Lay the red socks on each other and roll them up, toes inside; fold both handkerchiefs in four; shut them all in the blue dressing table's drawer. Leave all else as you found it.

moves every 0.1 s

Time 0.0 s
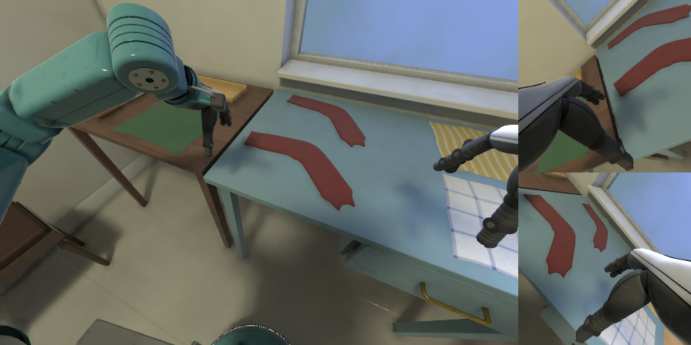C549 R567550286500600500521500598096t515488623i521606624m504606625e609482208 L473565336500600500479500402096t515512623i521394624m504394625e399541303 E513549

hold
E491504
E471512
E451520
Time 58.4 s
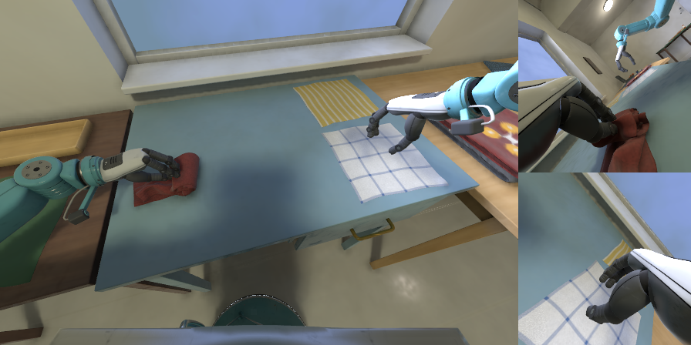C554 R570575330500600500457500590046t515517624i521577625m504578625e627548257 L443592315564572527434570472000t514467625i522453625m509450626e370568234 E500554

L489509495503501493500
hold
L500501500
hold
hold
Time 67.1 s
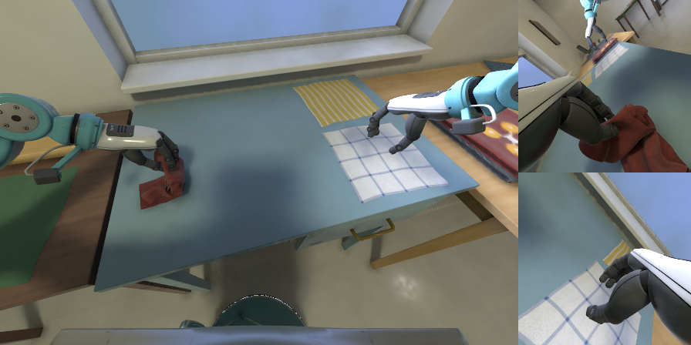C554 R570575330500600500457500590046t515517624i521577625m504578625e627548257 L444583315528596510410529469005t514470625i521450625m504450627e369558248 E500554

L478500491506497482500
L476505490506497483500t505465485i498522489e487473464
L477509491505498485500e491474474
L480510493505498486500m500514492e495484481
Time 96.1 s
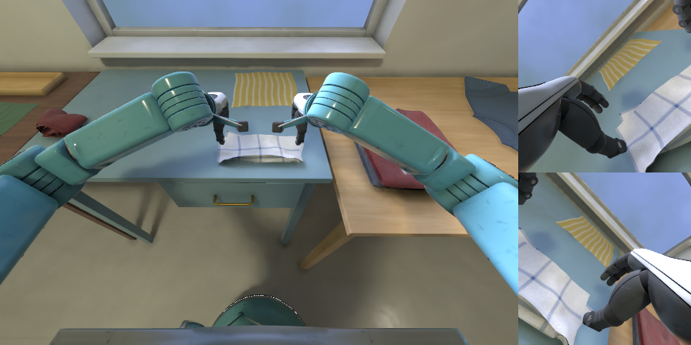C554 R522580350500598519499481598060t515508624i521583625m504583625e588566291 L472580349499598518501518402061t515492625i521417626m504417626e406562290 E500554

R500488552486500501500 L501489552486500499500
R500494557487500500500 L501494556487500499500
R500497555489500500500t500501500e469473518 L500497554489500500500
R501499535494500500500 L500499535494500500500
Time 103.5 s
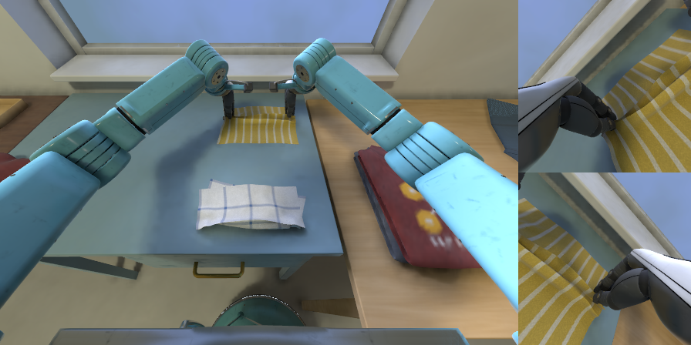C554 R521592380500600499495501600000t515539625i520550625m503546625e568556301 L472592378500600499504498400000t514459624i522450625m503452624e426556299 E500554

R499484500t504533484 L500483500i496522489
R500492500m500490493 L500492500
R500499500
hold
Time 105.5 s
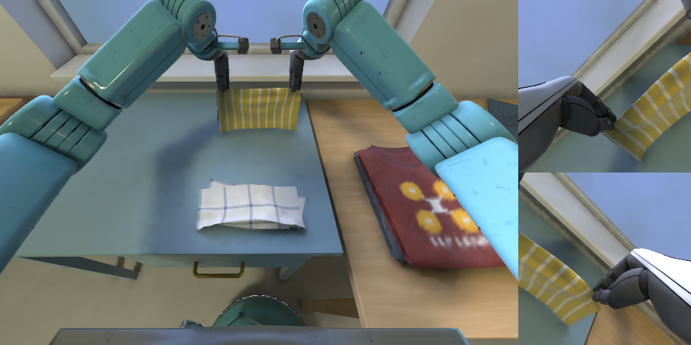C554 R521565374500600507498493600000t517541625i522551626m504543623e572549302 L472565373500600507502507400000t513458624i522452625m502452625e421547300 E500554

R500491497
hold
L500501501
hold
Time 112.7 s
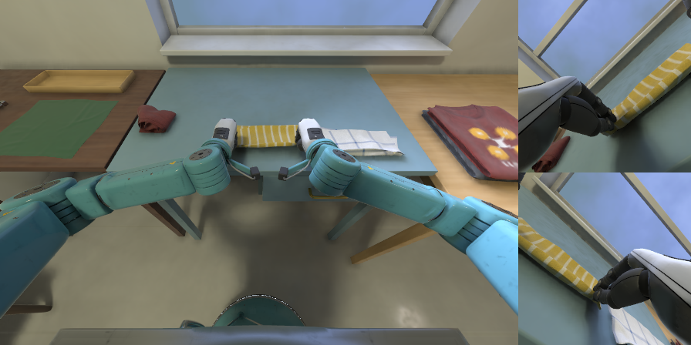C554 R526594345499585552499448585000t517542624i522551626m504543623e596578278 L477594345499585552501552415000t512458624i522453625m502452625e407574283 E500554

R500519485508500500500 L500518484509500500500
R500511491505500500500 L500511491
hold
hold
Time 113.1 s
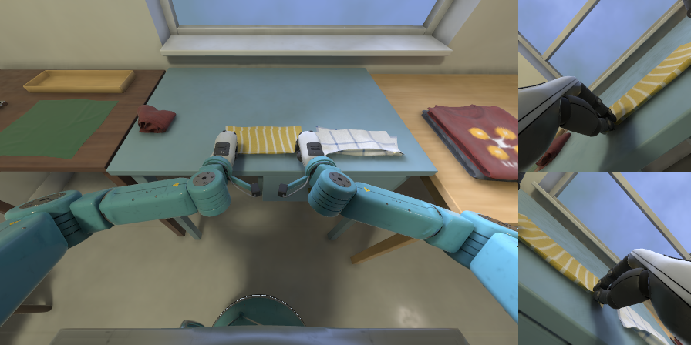C554 R526598342499582558499442582000t517542624i522551626m504543624e597582273 L477598342499582557501557418000t512458624i522453625m502452625e406579279 E500554

hold
R500500500
L500500500
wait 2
L501500501
Le500497503
hold
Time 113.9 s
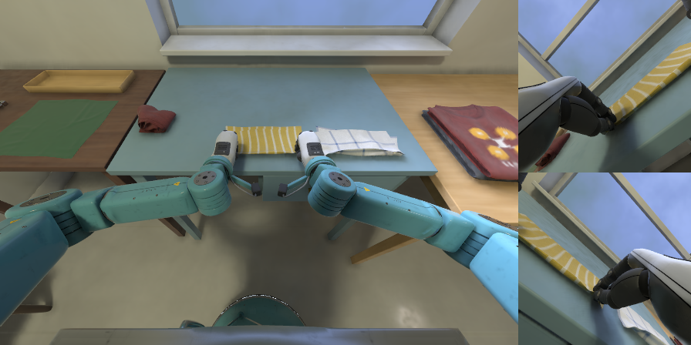C554 R526598342499582557499443582000t517542624i522551626m504543624e597582273 L478598342499582557501557418000t512458624i522453625m502452625e406578280 E500554

L499500500
hold
Rt502526487i497480491m501496497 Lt506472487i497516492m503507496
Rt500511494i498493496m500507500 Lt504492496i499498499m502495499
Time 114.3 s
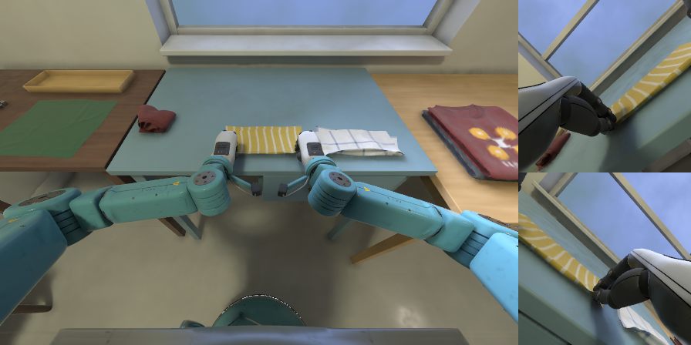C554 R526598342499582557499443582000t517542624i522552626m505544624e597582273 L477598342499582557501557418000t513459624i522453625m503451625e406578280 E500554

Rt499492499i499509499m500517501 Lt503517501i500480502m500477502
R500500500t498485500i500514499m499521502 L500500500t503522500i500471501m500477501
Rt498482501i500515499m500521502 Lt503529500i499471500m501482499
Rt499488501i500510500 Lt501523500i499485499m501488499
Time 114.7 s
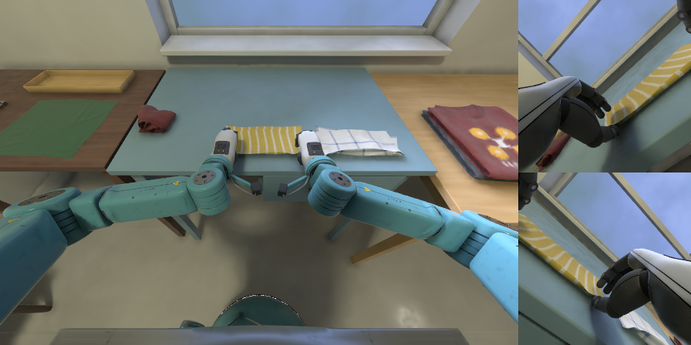C554 R526598342499582558499442582019t515531623i521566625m504566625e597582273 L477597342499582558501558418032t516473623i521424626m504428625e406578280 E500554

Ri500503500m500504500 Lt500521500
Rt500494501m500499500 Lt500520500i500501500m500496500
Rt500493502 Lt500520501m500499500
Rt500493502i500499500 Lt499521501
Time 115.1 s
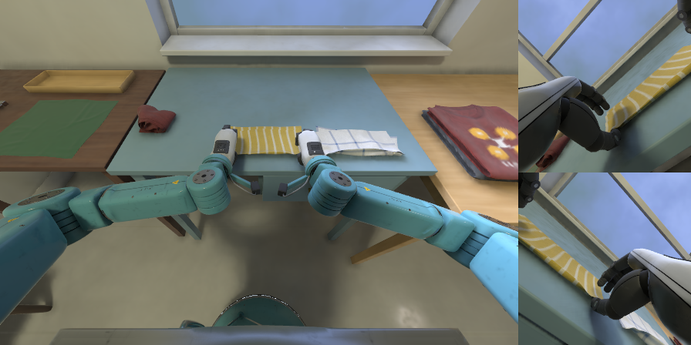C554 R526598342499582558499442582022t515530623i521567625m504566625e597582273 L477597342499582558501558418041t516478622i521423625m504423625e406577281 E500554

Rt500492502
L501505498t499520501
Rt500491502
R500502499 Lt499519501
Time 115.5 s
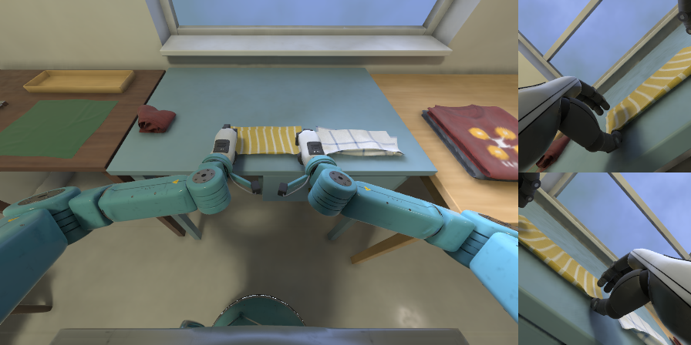C554 R526597342499582558499442582022t515529624i521566625m504566625e597582273 L478596342499582558502558419044t516481623i521423625m504422625e406577281 E500554

R500499496498500500500t500491502e502496503 L500505497t499519501
R500495492496500500500t500491501 L500504495498500500500t499519501
R503490488493499500500t500492501 L500502494497500500500t499519501
R508487485490497501500 L500500493496500501500t499519501
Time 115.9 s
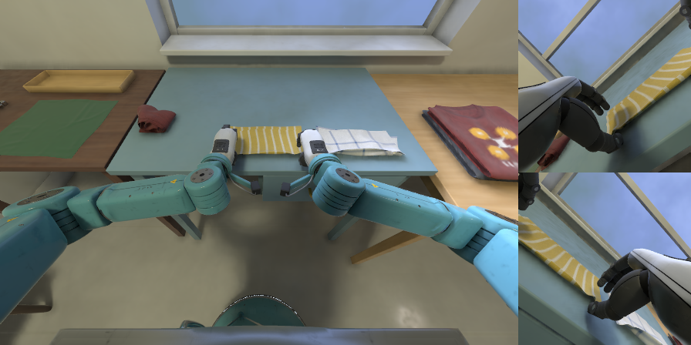C554 R527594338498586552499448586030t515521625i521566625m504566625e598580274 L478595341500583556502556417048t516485624i521423625m504422625e406577281 E500554

R514489484487494503500t500503500 L500497492496501501500
R520495485486491505500t500506499 L499496492496501501500t499515500
R523499486486490506500t500506499 L497495493495501501500t499510499
R525501486485490506500 L496493494494503501500t499504499
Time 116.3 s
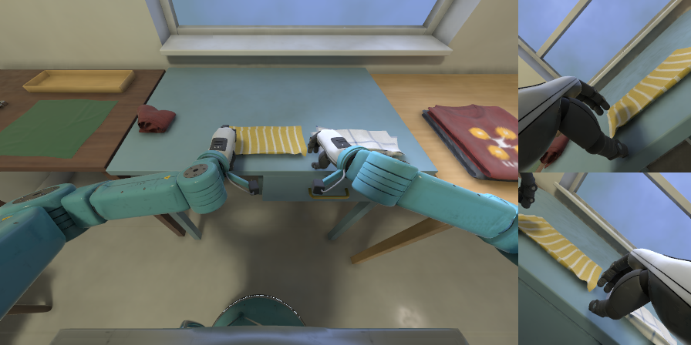C554 R535593331487594533490466593025t515526625i521566625m504566625e610572269 L477593337500586550500550414062t515500624i521423625m504422625e405576281 E500554

R525502486485489507500 L493491496494504501500t500493500
R524502487486489507500 L491491497494505502500t500486500
R524504487486490508500 L491492498494506502500t501486500
R523505487487489509500 L491493499494507502500
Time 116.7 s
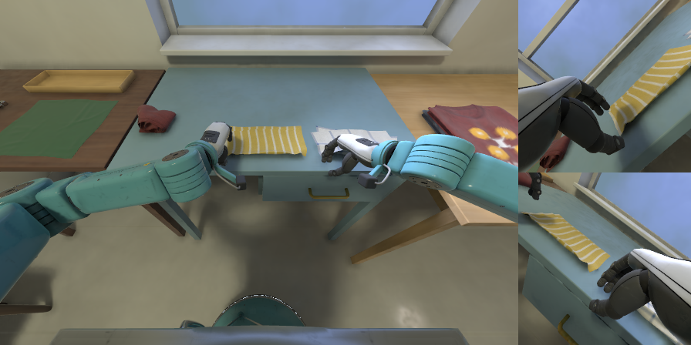C554 R545594325474596511478484596024t515527625i521566625m504566625e624559258 L474590336501590543492542410049t515487624i521423625m504422625e400572281 E500554

R522509486489489511500 L490494500495507501500
R520512486492489513500 L490494499495506501500t500498500
R517515487494489515500 L490494499494506502500
R514517489495490516500 L491494500494506502500e486483498
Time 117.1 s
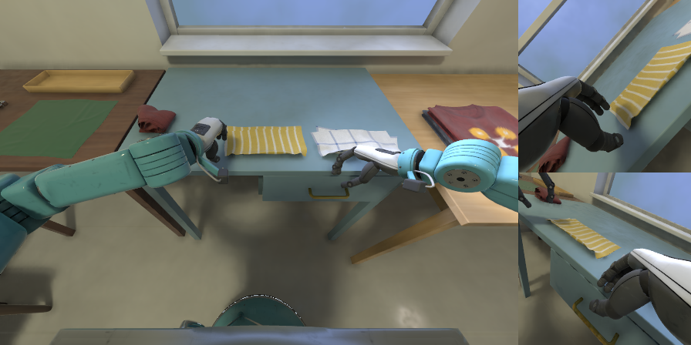C554 R552599319456590495465489593024t515527625i521566625m504566625e630549247 L470587335503594535482535408046t515484624i521423625m504422625e394567279 E500554

R513518490497491515500 L491494500495506502500e486484497
R513518491498492514500 L491495500495506502500
R512518491499493515500 L491494499495506501500
R512520491501494516500m500500501 L491494500495506501500
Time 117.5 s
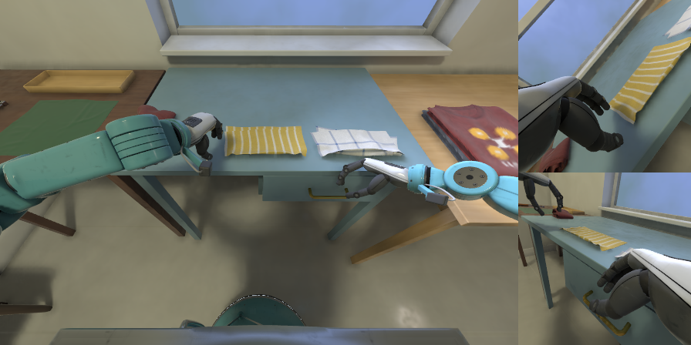C554 R557606315440579487458483589024t515527625i521566625m504566625e631549243 L466585335504596528474528408046t515484624i521423625m504422625e389561278 E500554

R511521491505496515500m500501501 L490494500494506502500
R509521493509502512500e497522483 L490495500494506502500
R507519496512507509500e495526477 L491494500494507502500
R504516496514510506500e493529472 L490493499495507501500
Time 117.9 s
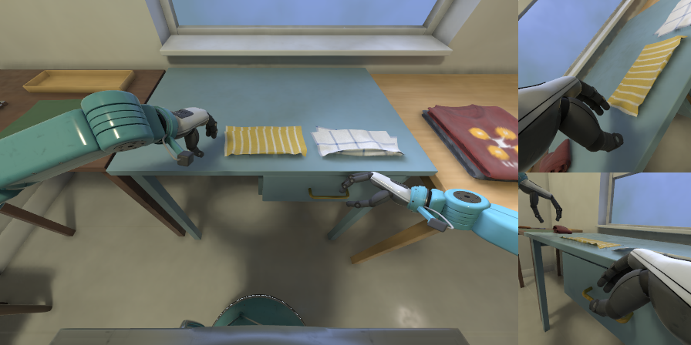C554 R560614313428569500466464587024t515527624i521566625m504566626e630558236 L462583334503598520464519409046t515484624i521423625m504422625e385556276 E500554

R503513498514511504500e488534467 L490493499495506501500
R503513498514512503500e481541463 L490495500494506502500
R503513499514513502500e473545462 L491494500494506502500
R500515500514513502500e465548464 L490494500494506502500
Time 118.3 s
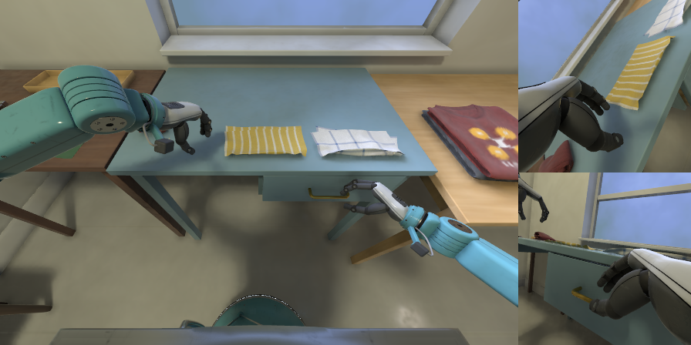C554 R561619314427563527483446582024t515527624i521566625m504566626e623574222 L458580333502599512456511411046t515484624i521423625m504422625e382552275 E500554

R496517504513511502500e458548472 L490494500495506502500
R488521508509509502500e456545485 L491494500495507502500
R481522512506505501500e459538497 L491494499494507501500
R480518512e469528505 L491494499494506501500
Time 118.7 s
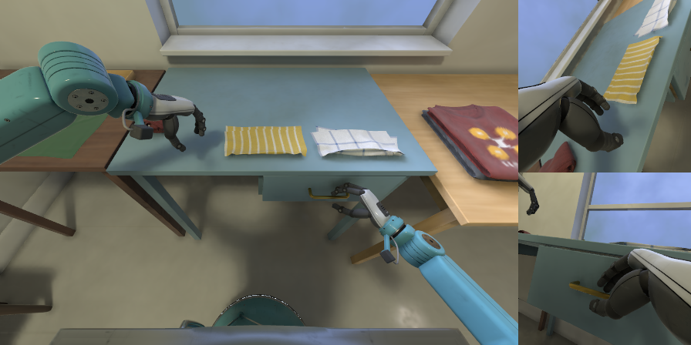C554 R556627318429557542493436576024t515527624i521566625m504566626e606592214 L454578333501600503447503415046t515484624i521423625m504422625e380549274 E500554

R484513510501501500500e479517507 L492495500495505501500
R491507505e490508504 L495497500497503501500
Re497502502
hold
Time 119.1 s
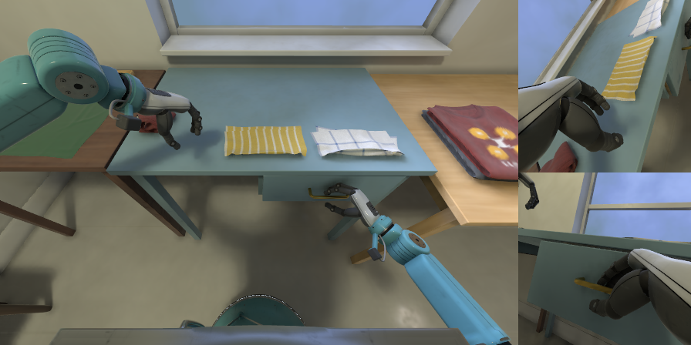C554 R553630319430557543494435576023t515527624i521566625m505564625e600597216 L452576333500600500444500417046t515484624i521423625m504422625e380548274 E500554

Rm499504501
hold
Rm499505501
Rt500504500i500497501m499498501
Rt500505500i500496500m500496500
Rt500505500i500495500
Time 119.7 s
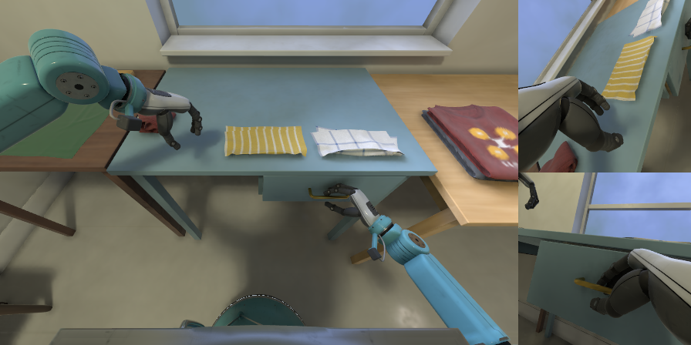C554 R553630320430557543494435576017t515530624i521564626m504561625e600597216 L452577333500600500444500417046t515484624i521423625m504422625e380547274 E500554

Rt500505500i500498500m500495500
Rt500505500i500499500m500496500
Rt500505500m500496501
Rt500505500m500495500
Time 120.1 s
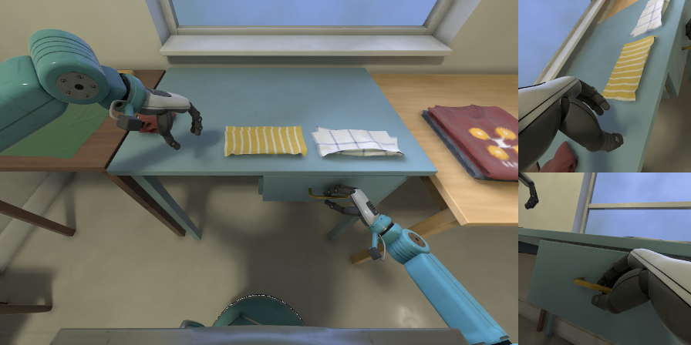C554 R553630320430557542494435576009t515536625i521563626m504556626e600597216 L452577333500600500444500417046t515484624i521423625m504422625e380547274 E500554

Rt500505500m500495500
Rt500505500m500495500
Rt500505500m500497500
R500500497t500504498i500495499m500499499
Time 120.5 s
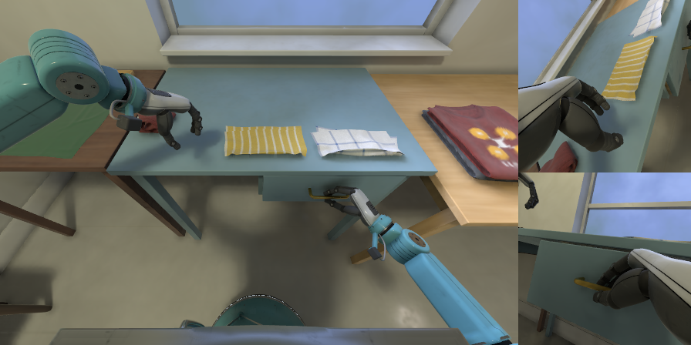C554 R553630320430557542494436576001t516542625i521564626m504551626e600597216 L452577333500600500444500417046t515484624i521423625m504422625e380547274 E500554

R500501488499500500500t501512494i499489496m500497497e496500488
R500502477t502521489i499482493m500494495e494499478
R500502466498499500500t503524487i499476491m501491495e495494469
R500502459497499500500t503522489e497489464
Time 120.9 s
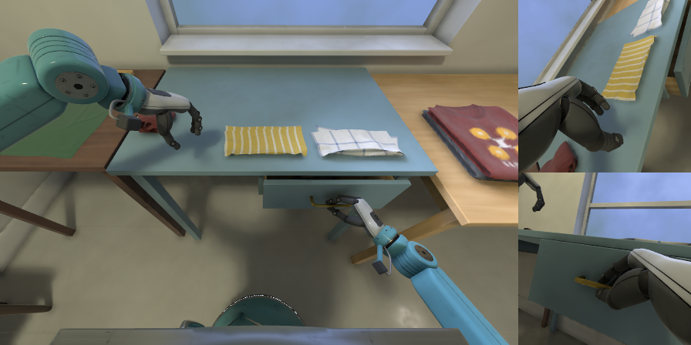C554 R553631310430558541494438578000t517548621i521562625m505547622e599596208 L452576332500600500444500417046t515484624i521423625m504422625e380547273 E500554

R500500454497499501500t502520490i499477491e497484461
R500497450498499501500e496481459
R500497448497499501500e495478458
R500497448497499501500t502519490e493476459
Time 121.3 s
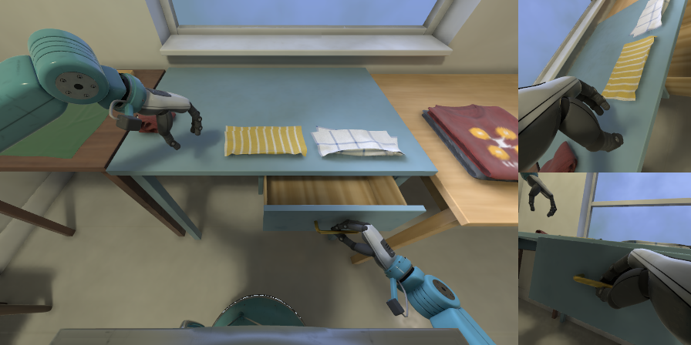C554 R553631290429560538494442581000t517549621i522558625m505547622e597588192 L452576332500600500444500417046t515484624i521423625m504422625e380547273 E500554

R500497447497499501500e491474461
R500497446497498501500
R500497445496498501500
R500497444496499501500e479471464
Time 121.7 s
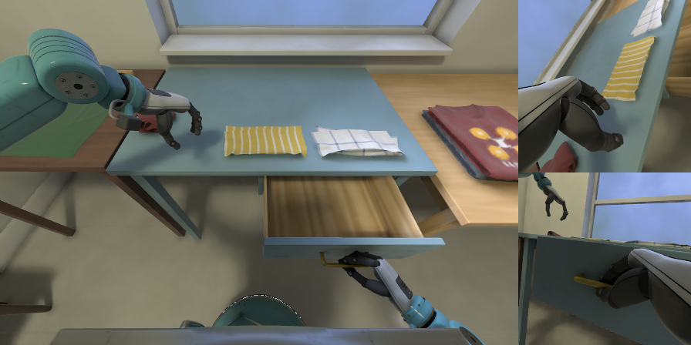C554 R554631268428561534493446584000t517550621i522558625m505547622e592578176 L452576332500600500444500417046t515484624i521423625m504422625e380547273 E500554

R500497444497499501500e475472467
R500497447497499501500e472474471
R500497453e473478477
R500497462498499500500e480482484
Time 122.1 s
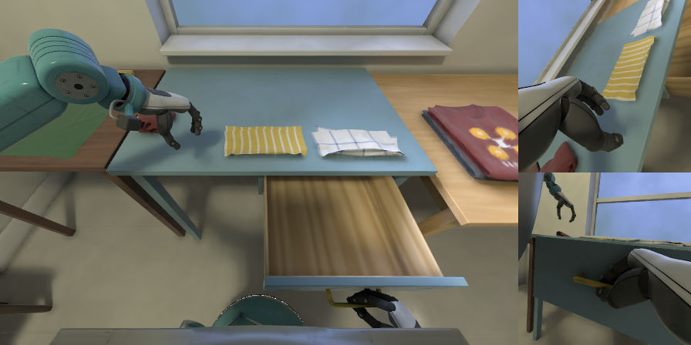C554 R554631248428562531494450586000t517549621i522558625m505546622e581568165 L452577333500600500444500417046t515484624i521423625m504422625e380547274 E500554

R500497478
hold
R500497498
hold
Rt501517491i499485493
Rt500508496i499493497m500498499
Rt500499500i500501500m500501500
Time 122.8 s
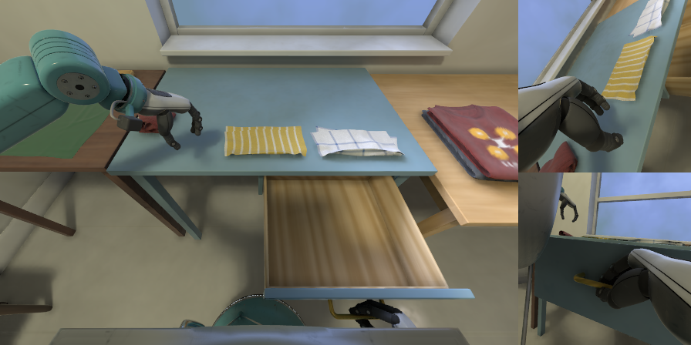C554 R554631245428563530493451587000t516549621i521559625m505546622e579566163 L452577333500600500444500417046t515484624i521423625m504422625e380548274 E500554

hold
Rt500499500i500501500m500502500
R501498499t500498500i500501500m500503500
Rt500497500i500503500m500505501
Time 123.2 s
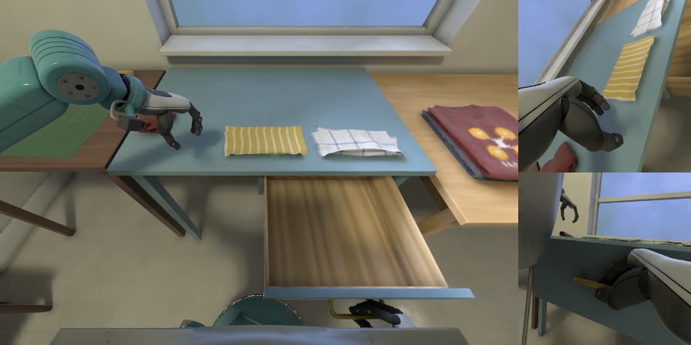C554 R554631245428563530493450587000t517546622i521562625m505548622e579566163 L452577333500600500444500417046t515484624i521423625m504422625e380548274 E500554

Rt499486502i500508500m500509501
Rt498482502i500508500m500512502
Rt498486502i500507500m499515503
Ri500501500m499519504
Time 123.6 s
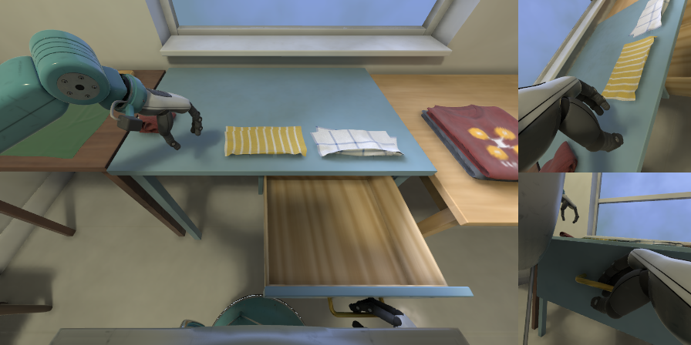C554 R554631244428562530493450586019t515530624i521571625m505558623e579565163 L452577333500600500444500417046t515484624i521423625m504422625e380548274 E500554

Ri500497500m498518503
Ri500495500m498515502
Ri500493500m498511502
Ri500491499
R501499502i499490499
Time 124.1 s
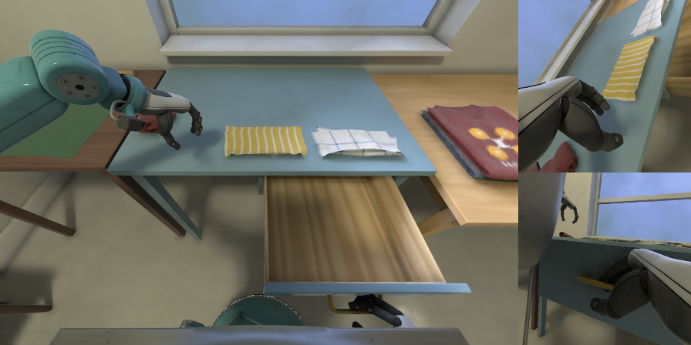C554 R554631244428562531493450586026t515529624i521573627m504568626e579565163 L452577333500600500444500417046t515484624i521423625m504422625e380548274 E500554

Ri499489498m499506501
R503498499i499488498m499505501
R505497497499499501500i500487497e500498499
R509494495498498502500i500486496m499503500e498499499
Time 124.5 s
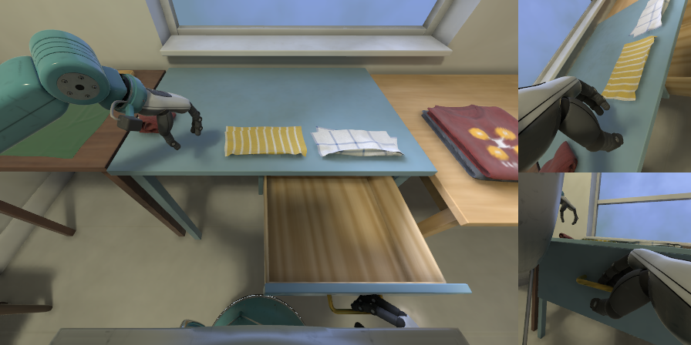C554 R555629244427561530494450586027t515529624i521571626m503571627e578565162 L452577333500600500444500417046t515484624i521423625m504422625e380548274 E500554

R513492493497497503500i500486497m500501500
R515487494495496504500i500488497m500496500e510493500
R514481496493494506500m501493499e515492501
R510474500491492508500i500503501m501491498e516493502
